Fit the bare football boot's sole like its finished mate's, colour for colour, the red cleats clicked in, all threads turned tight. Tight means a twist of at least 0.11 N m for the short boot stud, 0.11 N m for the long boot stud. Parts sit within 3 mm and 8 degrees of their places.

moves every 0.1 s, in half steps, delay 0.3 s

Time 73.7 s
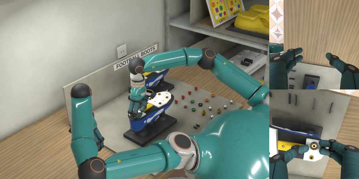C530 R496732593500600500452500412024t500479630i512520631m488520631e569675609 L448726534500600500418500558062t500540645i512461646m488461647e461698468

hold
R500488500t500499500i500501500m500501500
R503478502
R516476512
R531480529500504500500
R550484543500510500500
R566488558500512500500e568472549
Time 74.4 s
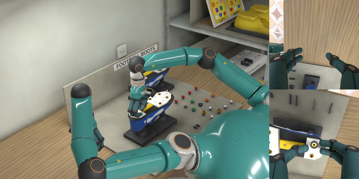C530 R496729593500600500452500412025t500478630i512520631m488521631e571673609 L448726534500600500418500558062t500540645i512461646m488461647e461698468

R577492567500512500500
R581494569500512500500
R581496569500514500500
R581502569500514500500
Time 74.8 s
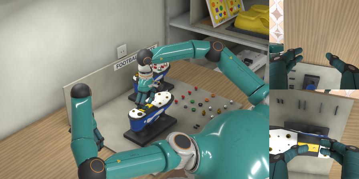C530 R508726604500600500446500416026t500478630i512521631m488521631e585668620 L448726534501600500418500558062t500540645i512461646m488461647e461698468

R582506570501514498500
R582508570500514497500
R581512569498514499500
R579518571500512500500
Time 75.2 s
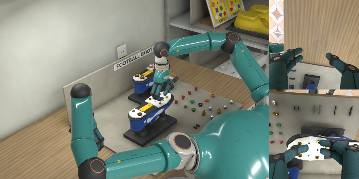C530 R526726619499600500438500422026t500478630i512521631m488521631e603667630 L448726534501600500418500558062t500540645i512461646m488461647e461698468

R579522568501512498500
R579526568501514498500e575514517
R577534567498514499500e572518515
R574540564500512500500
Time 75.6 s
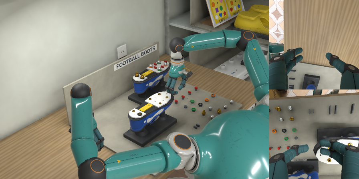C530 R541728633499600500431499428026t500478630i512521631m488521631e617669636 L448726534501600500418500558062t500540645i512461646m488461647e461698468

R569552561501512498500
R564562554501514498500
R552568544500514500500
R539570535500514500500
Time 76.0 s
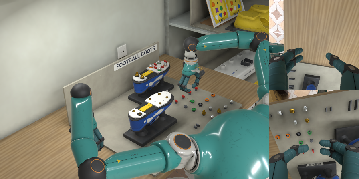C530 R560737649500600500424500436026t500478630i512521631m488521631e637675640 L448726534500600500418500558062t500540645i512461646m488461647e461698468

R524564521500510500500
R513554510500508500500
R505538504e498506503
R502526501
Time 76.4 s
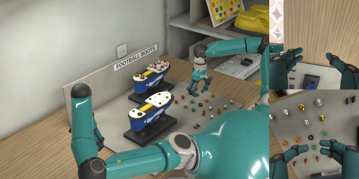C530 R570750658500600500418500443026t500478630i512521631m488521631e643681642 L448726534500600500418500558062t500540645i512461646m488461647e461698468

hold
R500504500
hold
hold
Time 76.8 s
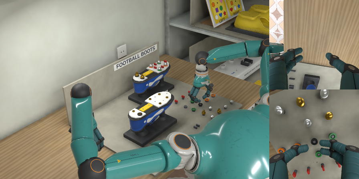C530 R572759659500600500416500446026t500478630i512521631m488521631e643684643 L448726534500600500418500558062t500540645i512461646m488461647e461698468

hold
R500518500
R497534500
R497528500
R500514500
hold
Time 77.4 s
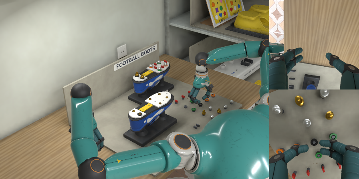C530 R572761659500600500416500446026t500478630i512521631m488521631e643684643 L448726534500600500418500558062t500540645i512461646m488461647e461698468

R500504500
hold
hold
hold
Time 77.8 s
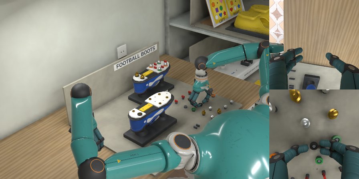C530 R572765659500600500416500446026t500478630i512521631m488521631e642686644 L448726534500600500418500558062t500540645i512461646m488461647e461698468

Rt500506500i500495500m500494500
hold
Ri500495500m500494500
Rt500503500i500495500m500494500
Ri500495500m500494500
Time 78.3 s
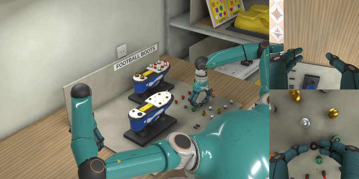C530 R571765659500600500416500446018t500482630i512517631m488517631e642686644 L448726534500600500418500558062t500540645i512461646m488461647e461698468

Rt500497500i500495500m500494500
Rt500499499i500499499m500499499
Rt500503498i500499499m500499498
Rt500506497i500499498m500499498
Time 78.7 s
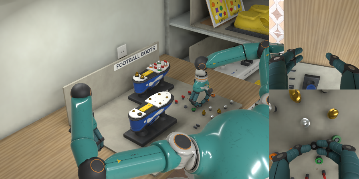C530 R571765659500600500416500446012t500483630i512513631m488512632e642686644 L448726534500600500418500558062t500540645i512461646m488461647e461698468

Ri500497499m500497498
Rt500505498i500496498m500495498
Ri500495498
hold
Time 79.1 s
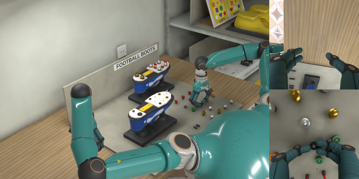C530 R571765659500600500416500446012t500484629i512513630m488512631e642686644 L448726534500600500418500558062t500540645i512461646m488461647e461698468

hold
R500498500
R500492500
R500478500
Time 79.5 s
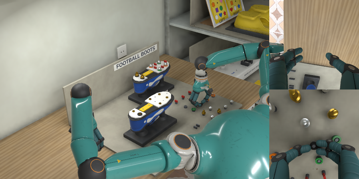C530 R571765659500600500416500446012t500484629i512513631m488512631e642686644 L448726534500600500418500558062t500540645i512461646m488461647e461698468

R498462499
R487440490
R473424479500498500500
R456422469501494498500
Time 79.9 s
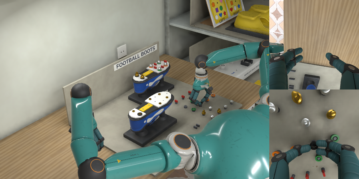C530 R571760659500600500416500446012t500483630i512513631m488511631e643684643 L448726534500600500418500558062t500540645i512461646m488461647e461698468

R443426459501492498500e451462488
R434432452500494500500e443462486
R429438448500494500500e437464484
R427446447500494500500
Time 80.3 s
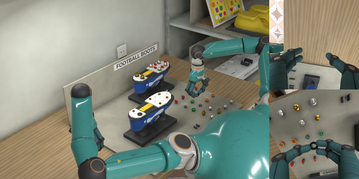C530 R563744653500600500418500443012t500483630i512513631m488511631e636677641 L448726534500600500418500558062t500540645i512461646m488461647e461698468

R424452445499494502500
R421456442497492500500
R419458441500492500500
R419464441500494500500
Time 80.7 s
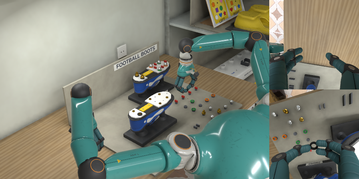C530 R547732641500600500421500439012t500483630i512513631m488511631e622671638 L448726534500600500418500558062t500540645i512461646m488461647e461698468

R418468440500494500500
R418474440500494500500
R416478438500492500500
R416482438499492502500
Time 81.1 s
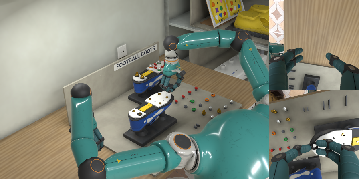C530 R529723628501600500424500435012t500483630i512513631m488511631e604667631 L448726534500600500418500558062t500540645i512461646m488461647e461698468

R415486437500494503500
R415494437502494501500
R416504438500494500500
R424516445500494500500
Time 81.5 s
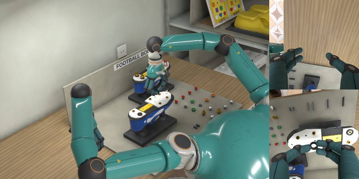C530 R511719614500600500427500431012t500483630i512513631m488511631e585668620 L448726534500600500418500558062t500540645i512461646m488461647e461698468

R435528453500494500500
R453536466500494503500
R470540480500496503500
R486534492
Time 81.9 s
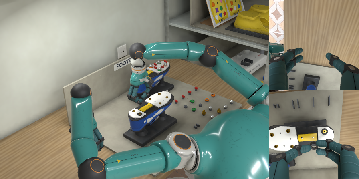C530 R494722602501600500431501428012t500483630i512513631m488511631e568674606 L448726534500600500418500558062t500540645i512461646m488461647e461698468

R494524498500498500500
R500512500
R500504500
hold
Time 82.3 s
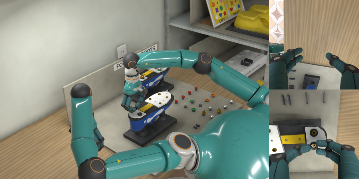C530 R490730599500600500432500426012t500483630i512513631m488511631e564679604 L448726534500600500418500558062t500540645i512461646m488461647e461698468

hold
hold
R495502504
R492504507
R494504505
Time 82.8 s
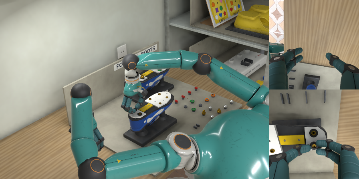C530 R490730599500600500433500426012t500483630i512513631m488511631e564679604 L448726534500600500418500558062t500540645i512461646m488461647e461698468

R496504502
R500506500
R500506500
hold
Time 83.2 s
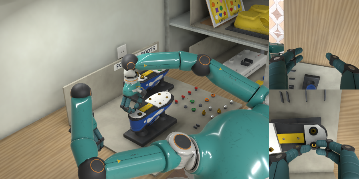C530 R488731600500600500433500426012t500483630i512513631m488511631e563680603 L448726534500600500418500558062t500540645i512461646m488461647e461698468

R500502500
hold
hold
hold
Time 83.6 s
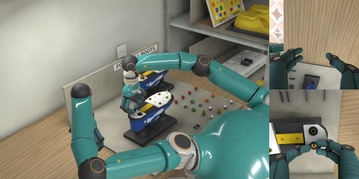C530 R489732600500600500433500426012t500483630i512513631m488511631e563680603 L448726534500600500418500558062t500540645i512461646m488461647e461698468

Rt500503498i500498499m500498499
Rt500501500i500499500m500499500
Rt500498500i500502500m500502500
Rt500497500i500503500m500503500
Rt500495500i500505500m500505500
Ri500506500m500507500
hold
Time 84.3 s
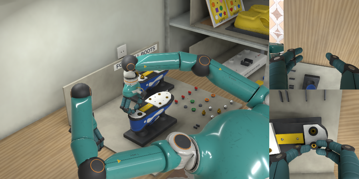C530 R489732600500600500433500426013t500483630i512513631m488512631e563680604 L448726534500600500418500558062t500540645i512461646m488461647e461698468

hold
hold
hold
Rt500501500
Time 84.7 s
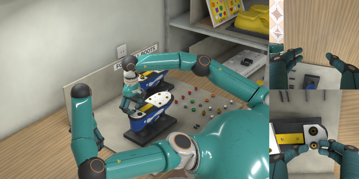C530 R489732600500600500433500426023t500478630i512519631m488519631e563680604 L448726534500600500418500558062t500540645i512461646m488461647e461698468

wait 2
R500488500t500499500i500501500m500501500
R502476501
R513474513
R529482527
R550486546e554466551
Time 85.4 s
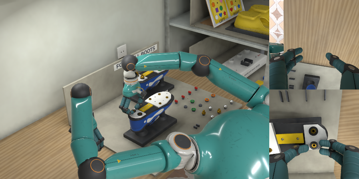C530 R489731600500600500433500426024t500479630i512520631m488520631e563680603 L448726534500600500418500558062t500540645i512461646m488461647e461698468

R565488560
R576490568
R578494572
R580498573
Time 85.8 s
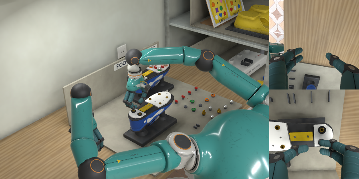C530 R495727605500600500433500426026t500478630i512521631m488521631e569675609 L448726534501600500418500558062t500540645i512461646m488461647e461698468

R578502572
R578506572
R581508572
R581512572
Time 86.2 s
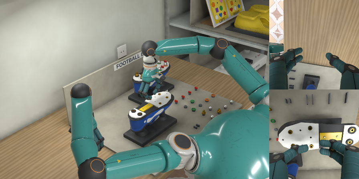C530 R514725623500600500433500426026t500478630i512521631m488521631e591670626 L448726534501600500418500558062t500540645i512461646m488461647e461698468

R578516572
R577522571
R576526568
R576534568e569518522
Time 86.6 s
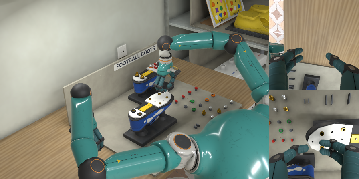C530 R529727637500600500433500426026t500478630i512521631m488521631e604671634 L448726534501600500418500558062t500540645i512461646m488461647e461698468

R573542569e565518517
R567550564
R562562557
R550570546
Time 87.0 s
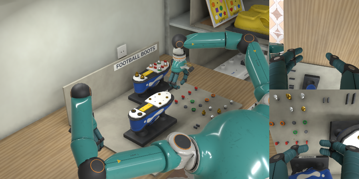C530 R546733652500600500433500426026t500478630i512521631m488521631e620675640 L448726534501600500418500558062t500540645i512461646m488461647e461698468

R537570534
R523562520
R513554510
R505540504
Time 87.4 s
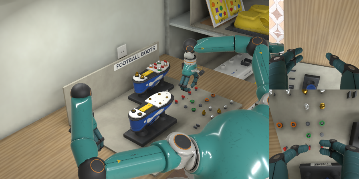C530 R559746665500600500433500426026t500478630i512521631m488521631e631681643 L448726534500600500418500558062t500540645i512461646m488461647e461698468

R500526503
R500512500
hold
hold
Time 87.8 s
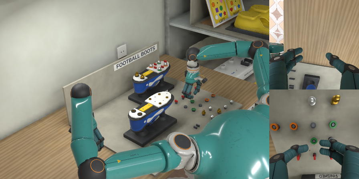C530 R562757667500600500433500426026t500478630i512521631m488521631e633686645 L448726534500600500418500558062t500540645i512461646m488461647e461698468

hold
hold
R500518500
R500534500
R500530500
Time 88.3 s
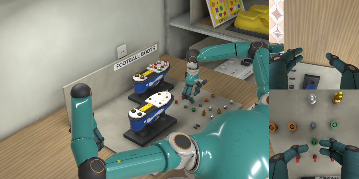C530 R562759667500600500433500426026t500478630i512521631m488521631e633687646 L448726534500600500418500558062t500540645i512461646m488461647e461698468

R500516500
R500506500
R500502500
hold
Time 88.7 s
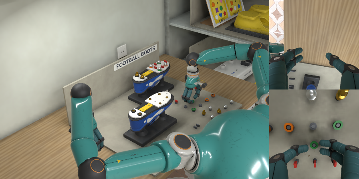C530 R562764668500600500433500426026t500478630i512521631m488521631e633689646 L448726534500600500418500558062t500540645i512461646m488461647e461698468

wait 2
Rt500506500i500495500m500494500
hold
Ri500495500m500494500
Rt500503500i500495500m500494500
Rt500502500i500495500m500494500
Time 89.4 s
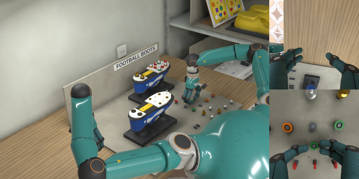C530 R562765668500600500433500426020t500481630i512518631m488518631e632689647 L448726534500600500418500558062t500540645i512461646m488461647e461698468

Rt500500499i500495500m500494500
Ri500499498m500499498
R500502500t500503497i500498498m500499498
Rt500506496i500498497m500498497
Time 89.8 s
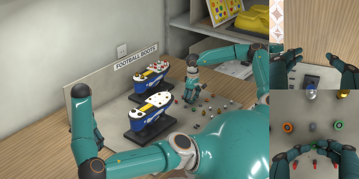C530 R562765668500600500433500426013t500483631i512514632m488512632e632689647 L448726534500600500418500558062t500540645i512461646m488461647e461698468

Ri500497498
Rt500506497i500495498m500496498
Rt500506498
hold
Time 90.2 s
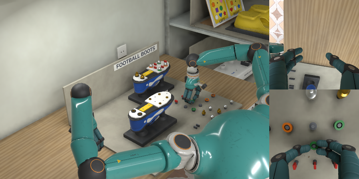C530 R562765668500600500433500426013t500483629i512514631m488512631e632689647 L448726534500600500418500558062t500540645i512461646m488461647e461698468

Rm500495498
hold
R500498500
R500496500
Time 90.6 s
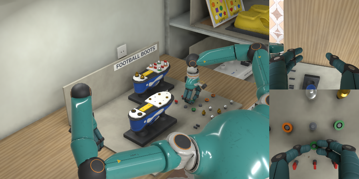C530 R562765667500600500433500426013t500483630i512514631m488512631e632689647 L448726534500600500418500558062t500540645i512461646m488461647e461698468

R500484500
R500468500
R492448491e497474490
R483430477500498500500e491462486
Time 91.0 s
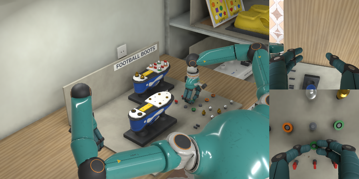C530 R562764667500600500433500426013t500483630i512514631m488512631e632689646 L448726534500600500418500558062t500540645i512461646m488461647e461698468

R469420461500494500500
R459420448500492500500
R451426440500490500500
R447430434500490500500
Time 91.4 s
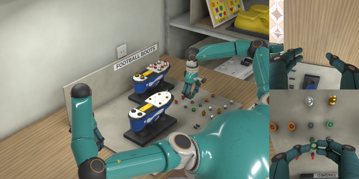C530 R560751664500600500433500425013t500483630i512514631m488512631e631682644 L448726534500600500418500558062t500540645i512461646m488461647e461698468

R445436430498490499500
R442440428498490499500
R439446425500490500500
R438452423500492500500
